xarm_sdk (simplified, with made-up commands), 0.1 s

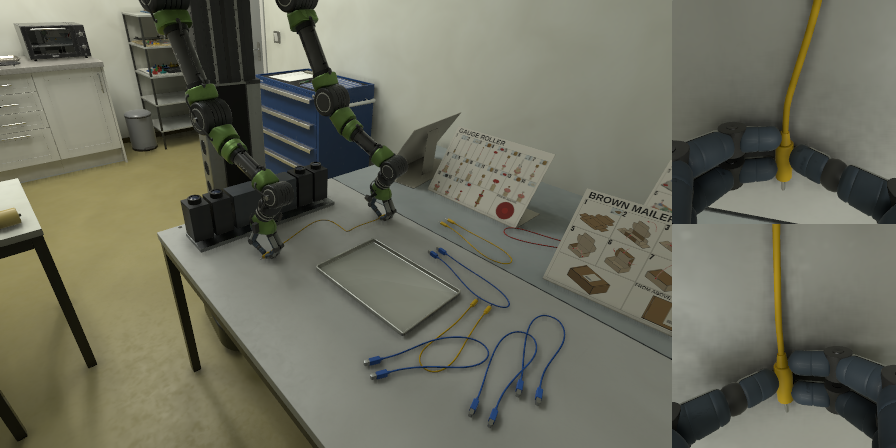R 488 -123 721, 13 -1 -99, 87 48 11, 7, tips 0 -12 128, 12 12 131, -12 12 131. L 483 364 721, 10 8 -99, -99 -13 -11, 6, tips 0 12 128, 12 -10 131, -12 -11 131. Base. Camera 1484 -518 1479, -71 48 -51, 54 84 3
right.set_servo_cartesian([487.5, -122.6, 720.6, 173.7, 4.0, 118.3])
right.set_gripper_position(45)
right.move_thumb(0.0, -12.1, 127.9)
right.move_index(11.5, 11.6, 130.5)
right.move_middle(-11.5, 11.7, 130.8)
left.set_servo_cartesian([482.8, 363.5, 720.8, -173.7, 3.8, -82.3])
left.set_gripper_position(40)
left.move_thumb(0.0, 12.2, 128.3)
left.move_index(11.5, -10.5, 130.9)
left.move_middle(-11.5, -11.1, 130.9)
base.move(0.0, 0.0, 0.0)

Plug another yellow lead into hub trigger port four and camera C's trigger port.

right.set_servo_cartesian([487.1, -122.7, 719.1, 173.7, 4.0, 118.3])
right.set_gripper_position(0)
right.move_thumb(0.0, -8.3, 126.2)
right.move_index(11.5, 8.5, 128.2)
right.move_middle(-11.5, 6.8, 128.0)
left.set_servo_cartesian([482.3, 363.5, 719.3, -173.7, 3.8, -82.3])
left.set_gripper_position(0)
left.move_thumb(0.0, 7.7, 125.4)
left.move_index(11.5, -7.0, 128.4)
left.move_middle(-11.5, -6.2, 128.2)
base.move(-0.1, -0.2, 0.0)
